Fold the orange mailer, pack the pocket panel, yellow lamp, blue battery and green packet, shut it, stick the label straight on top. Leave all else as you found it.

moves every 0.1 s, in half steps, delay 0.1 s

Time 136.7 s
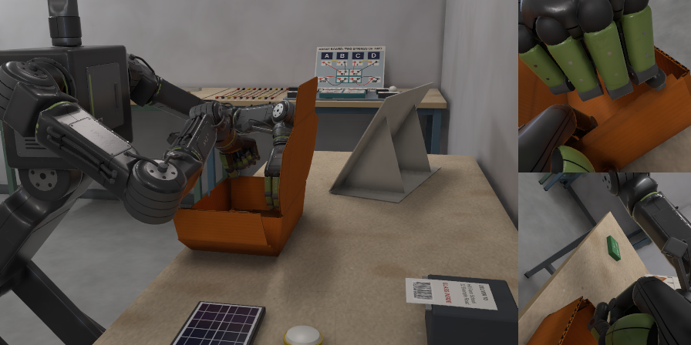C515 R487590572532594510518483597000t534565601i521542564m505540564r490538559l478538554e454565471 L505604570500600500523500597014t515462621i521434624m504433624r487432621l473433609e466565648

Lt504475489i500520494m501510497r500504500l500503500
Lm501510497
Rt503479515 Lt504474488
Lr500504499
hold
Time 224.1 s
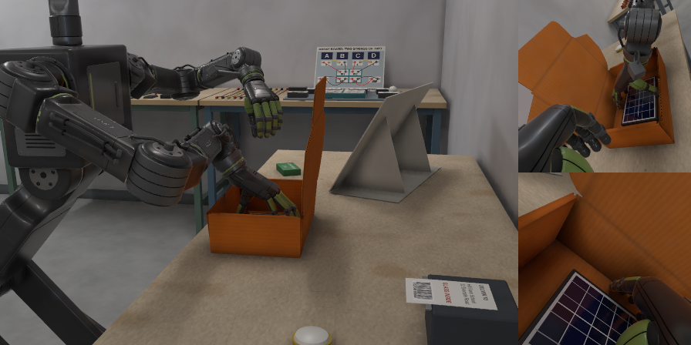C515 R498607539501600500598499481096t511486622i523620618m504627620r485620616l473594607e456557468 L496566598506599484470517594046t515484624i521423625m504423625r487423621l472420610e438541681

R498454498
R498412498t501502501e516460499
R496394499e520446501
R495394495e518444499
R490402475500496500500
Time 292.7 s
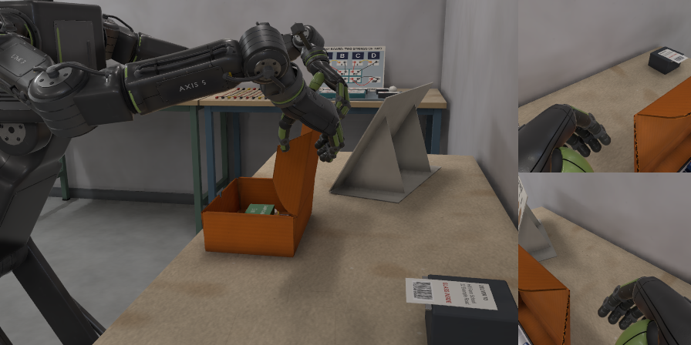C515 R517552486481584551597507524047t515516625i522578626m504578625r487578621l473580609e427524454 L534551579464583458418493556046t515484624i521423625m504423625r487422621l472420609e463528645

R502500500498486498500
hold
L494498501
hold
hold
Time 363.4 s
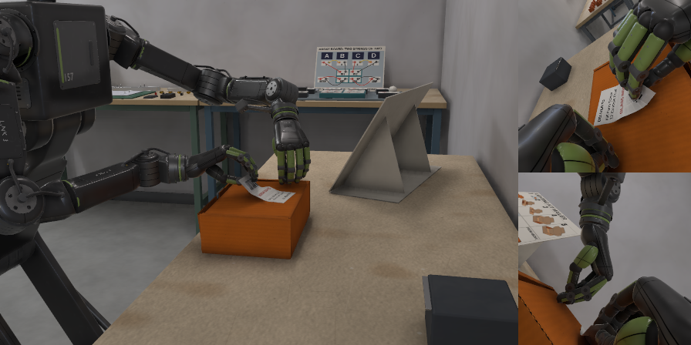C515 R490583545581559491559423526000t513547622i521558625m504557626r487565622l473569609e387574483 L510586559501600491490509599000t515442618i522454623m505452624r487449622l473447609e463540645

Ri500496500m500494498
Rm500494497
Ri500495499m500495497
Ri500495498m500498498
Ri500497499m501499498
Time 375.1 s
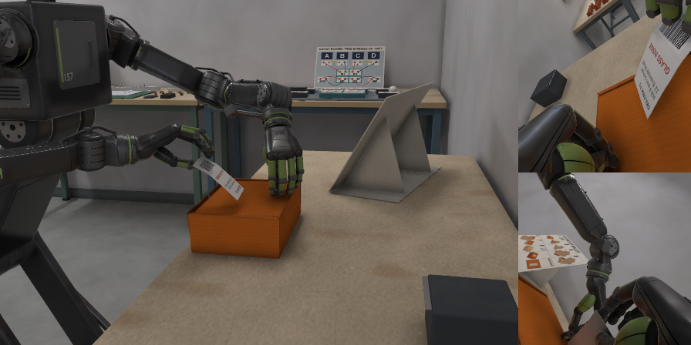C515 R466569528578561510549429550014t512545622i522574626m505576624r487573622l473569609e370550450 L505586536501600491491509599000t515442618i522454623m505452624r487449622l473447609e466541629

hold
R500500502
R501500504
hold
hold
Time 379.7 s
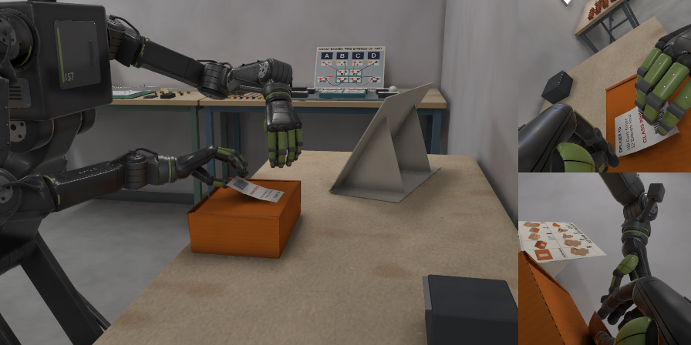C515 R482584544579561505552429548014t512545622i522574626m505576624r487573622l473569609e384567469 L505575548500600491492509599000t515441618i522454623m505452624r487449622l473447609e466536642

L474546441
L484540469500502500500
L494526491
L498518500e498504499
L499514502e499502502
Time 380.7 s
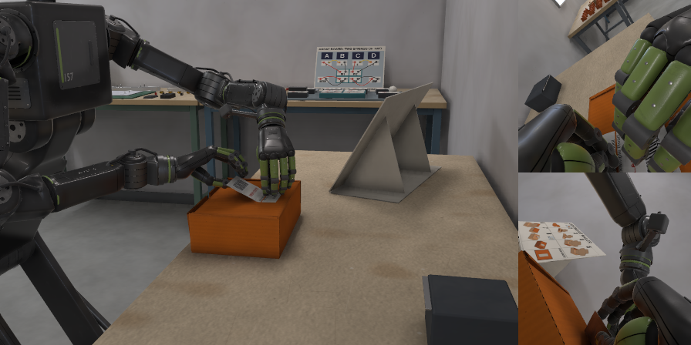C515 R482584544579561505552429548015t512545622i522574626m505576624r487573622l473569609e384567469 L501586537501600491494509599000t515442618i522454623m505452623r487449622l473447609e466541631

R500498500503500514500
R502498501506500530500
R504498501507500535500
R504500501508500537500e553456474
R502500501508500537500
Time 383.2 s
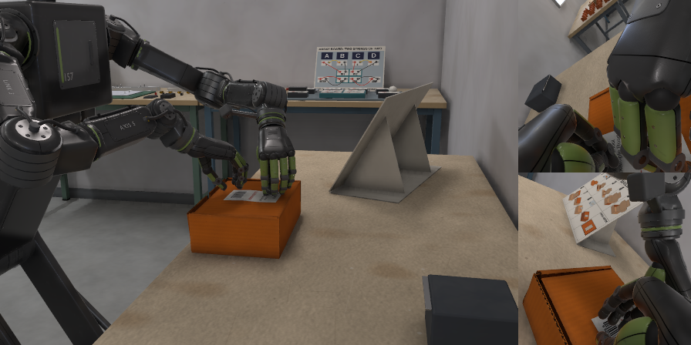C515 R476585545517597518589477540015t513545622i521575625m504576625r487573622l473569609e407545460 L501586537501600491494509599000t515442618i522454623m505452623r487449622l473447609e466541631

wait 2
R491462482498500500500t502484503i500498501m500497501l499506500
R483428459t502471503i500502501m500502501r500505500l499510500
R485432434496502501500
R493452415496502501500t501485500l500505500e459438446
R496462406496502501500e452436448
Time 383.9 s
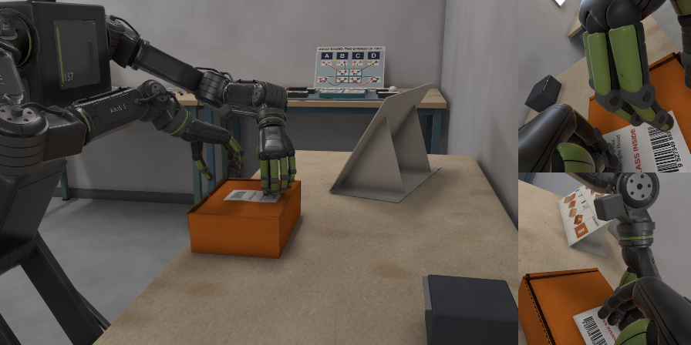C515 R474574536517597516589478540040t514522625i521576626m504577626r487577622l472578609e404538453 L501586537501600491494509599000t515442618i522454623m505452623r487449622l473447609e466541631

R498464405494502501500 L499506504
R498464405494502501500 L499490504
R498464405494502501500 L491474504
R497464408494502501500 L453474504500498500500
R495464408494502500500 L421490506500496500500
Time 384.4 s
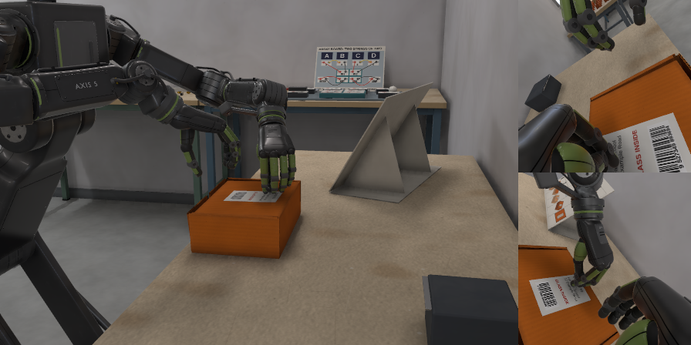C515 R474565509516598511590481539046t515517625i521577626m504578626r487578622l472580609e389522441 L500584537500600492494508599000t515442618i522454623m505452624r487449622l473447609e466540632

R495462408494502500500 L437516506
R497466414 L476528502
R501480448498500500500 L499522502
R502492485 L502504501498500500500
R500498502 L501486504
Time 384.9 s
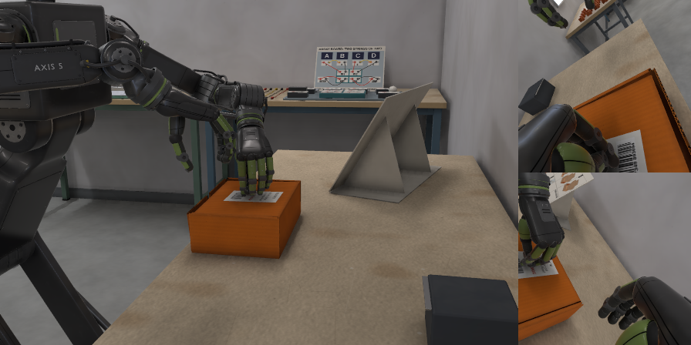C515 R474557487516598507591482538046t515517625i521577626m504578626r487578622l472580609e377514437 L489587537501600492492508599000t515442618i522454623m505452623r487449622l473447609e463544636

L496470501
L468474490
L444494481
L455516485
L483528496
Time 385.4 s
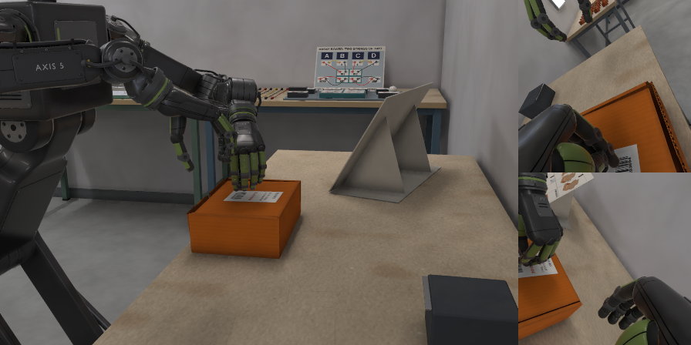C515 R474557487516598507591482538046t515517625i521577626m504578626r487578622l472580609e377514437 L483583535501600491492509599000t515441618i522454623m505452624r487449622l473447609e463544636

L499522502
L501504504
L501484504
L502470510e510480506
L508474539
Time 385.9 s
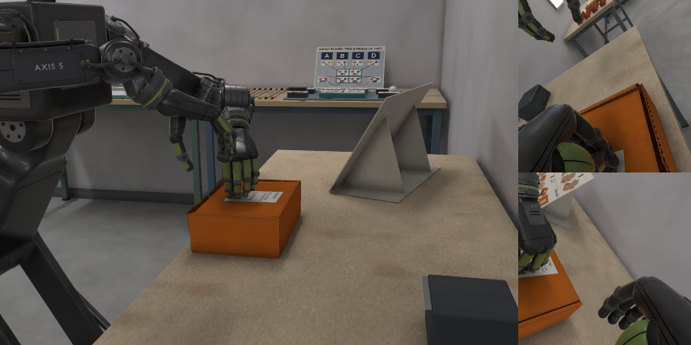C515 R474557487516598507591482538046t515517625i521577626m504578626r487578622l472580609e377514437 L481586534501600491492509599000t515441618i522454623m505452624r487449622l473447609e463545636

L514494569
L510518553
L501528520
L499522502
L500504498
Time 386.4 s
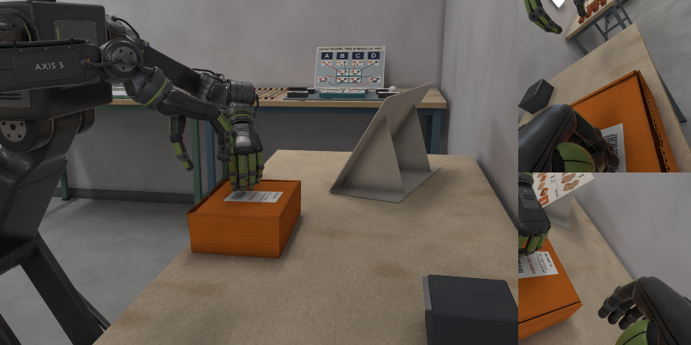C515 R474557487516598507591482538046t515517625i521577626m504578626r487578622l472580609e377514437 L484586545501600491492509599000t515441618i522454623m505452624r487449622l473447609e461544645

L498484500
L504468499
L533472493
L563490488
L577498484
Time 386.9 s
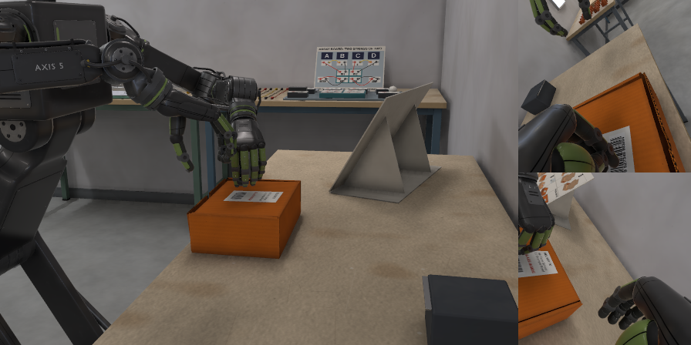C515 R474557487516598507591482538046t515517625i521577626m504578626r487578622l472580609e377514437 L487583543501600491492509599000t515441618i522454623m505452624r487449622l473447609e463542643

L572502484
L545516490
L514528498
L499520502
L497504505
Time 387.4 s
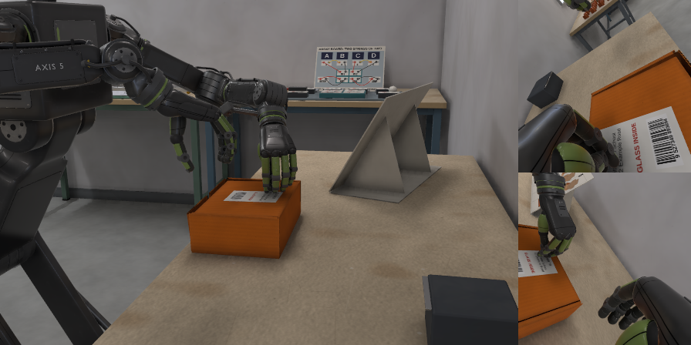C515 R474557486516598507591482538046t515517625i521577626m504578626r487578622l472580609e377514437 L501586539500600491493509599000t515442618i522454623m505452624r487449622l473447609e465541634

L497488505
L496472499
L489474466
L482494437
L485516450
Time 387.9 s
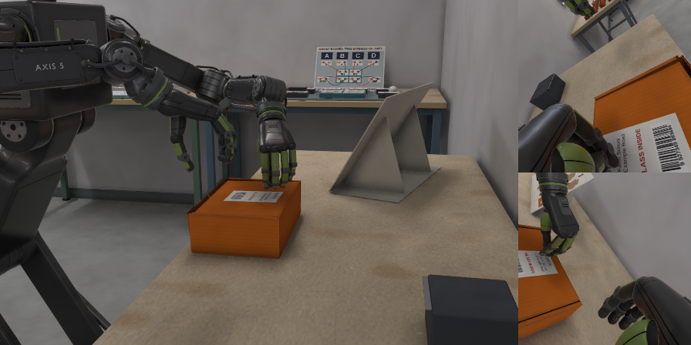C515 R474557487516598507591482538046t515517625i521577626m504578626r487578622l472580609e377514437 L501583537501600491492509599000t515441618i522454623m505452624r487449622l473447609e466540632

L494528483e499506482
L499522502
L500504508
L500488508
L500472506
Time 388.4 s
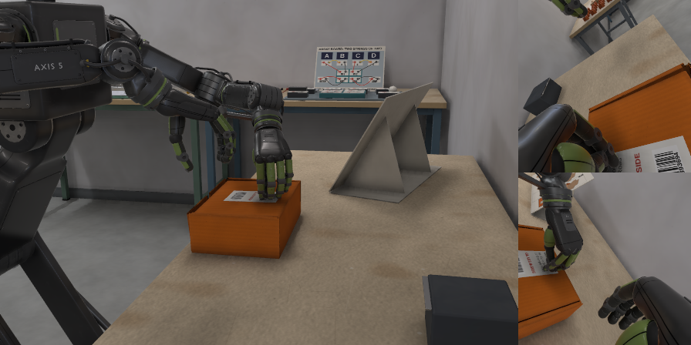C515 R474557487516598507591482538046t515517625i521577626m504578626r487578622l472580609e377514437 L499586530501600491493510599000t515441618i522454623m505452624r487449622l473447609e466541626

L499472502
hold
hold
hold
hold
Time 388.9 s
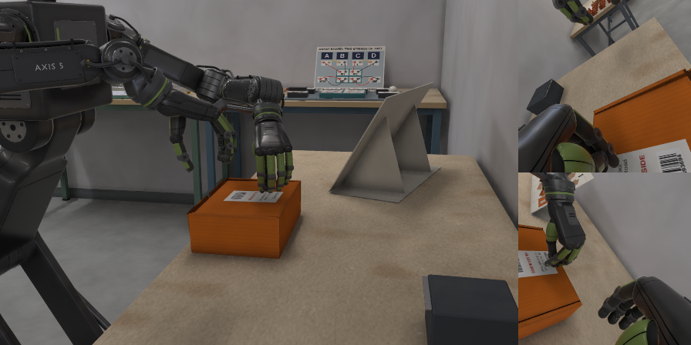C515 R474557487516598507591482538046t515517625i521577626m504578626r487578622l472580609e377514437 L499582530501600491492509599000t515441618i522454623m505452624r487449622l473447609e467539627

hold
hold
R499498504 L499498504
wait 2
R499498502
hold
L499478513500496500500t504487492i498511495m500505497r500498500l499498501
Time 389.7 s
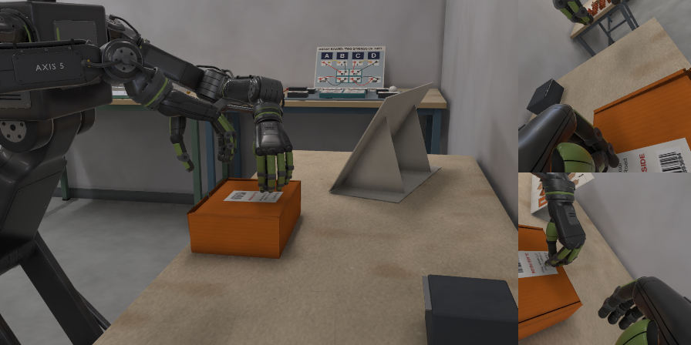C515 R474557487516598507591482538046t515517625i521577626m504578626r487578622l472580609e377514437 L499583531501600491492509599000t515441618i522454623m505452624r487449622l473447609e467539627

L497442530500492500500t502508502i499496500m499492501r499488501l497488502
L496426557498484499500t502528506i501474503m500479502r500476501l498479501
L493444584496474499500t501542507i501470502m500473501r501482500l500479499
L493460601496470499500i501472503m500480502l501488499
L492468605496468499500r500493499l502492499
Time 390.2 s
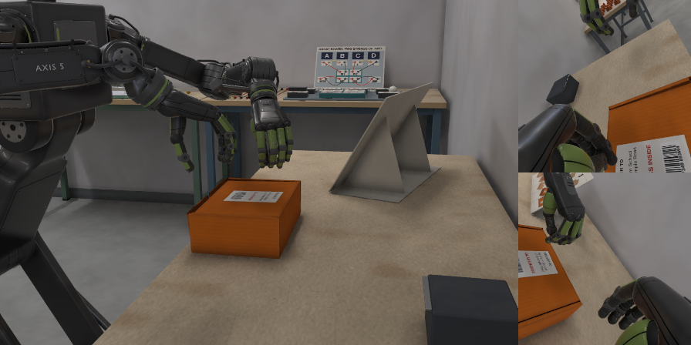C515 R474557487516598507591482538046t515517625i521577626m504578626r487578622l472580609e377514437 L499570542503599490480511597000t513443615i521450621m503441623r487429623l471428610e466536640

L492468605496468499500t502515501i500491500m501493500
L494470605496468499500
L494470605498468499500
L492470605498468499500m500499500e448466586
L491468603496468499500e443458583
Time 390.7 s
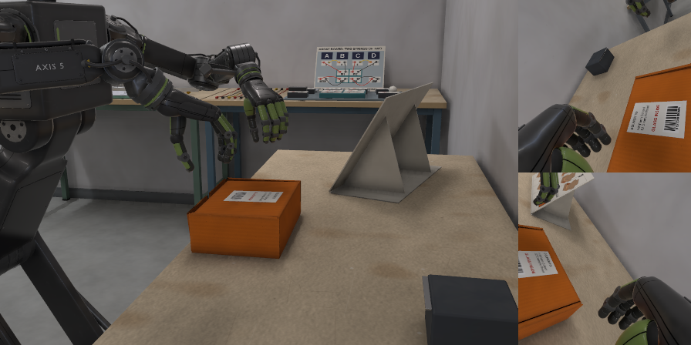C515 R474557487516598507591482538046t515517625i521577626m504578626r487578622l472580609e377514437 L498562570508599487452515586046t515484624i521423625m504423625r487422622l473420609e455532667

L493468603496468499500e437454578
L494476580498476500500
L495488538
hold
L501500498500500500500
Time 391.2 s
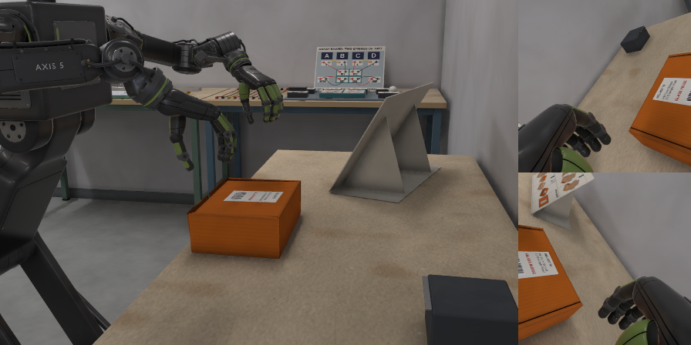C515 R474557487516598507591482538046t515517625i521577626m504578626r487578622l472580609e377514437 L496556592512598487433518572046t515484624i521422625m504423625r487422622l473420609e441522684

hold
hold
hold
hold
L496498501
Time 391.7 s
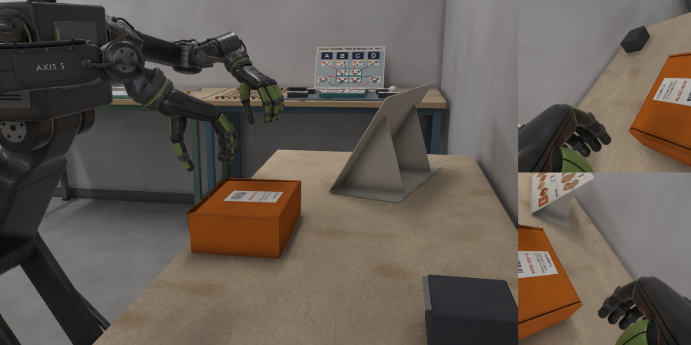C515 R474557487516598507591482538046t515517625i521577626m504578626r487578622l472580609e377514437 L497556592512598487433518572046t515484624i521422625m504423625r487422622l473420609e442522684

hold
hold
hold
hold
hold
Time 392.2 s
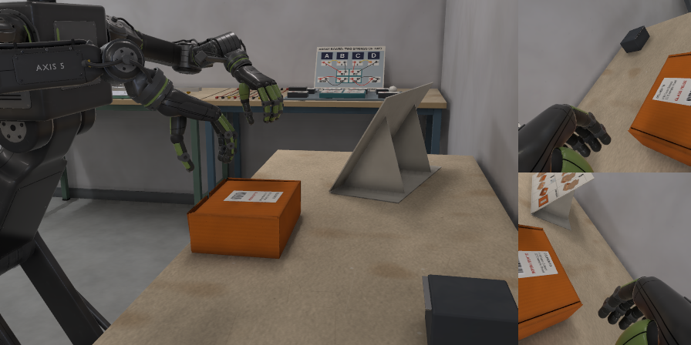C515 R474557487516598507591482538046t515517625i521577626m504578626r487578622l472580609e377514437 L496556592512598487433518572046t515484624i521422625m504423625r487422622l473420609e441522684

hold
hold
hold
hold
hold
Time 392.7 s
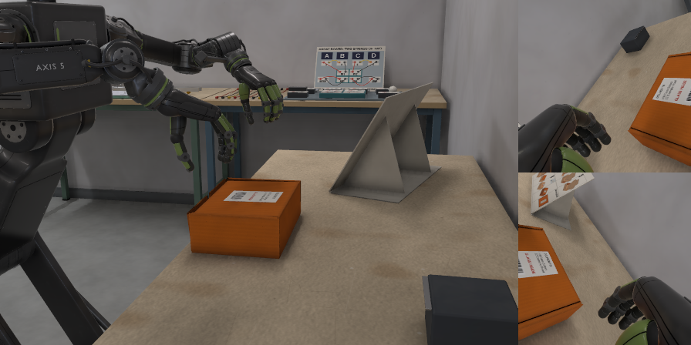C515 R474557487516598507591482538046t515517625i521577626m504578626r487578622l472580609e377514437 L496556592512598487433518572046t515484624i521422625m504423625r487422622l473420609e441522684

done
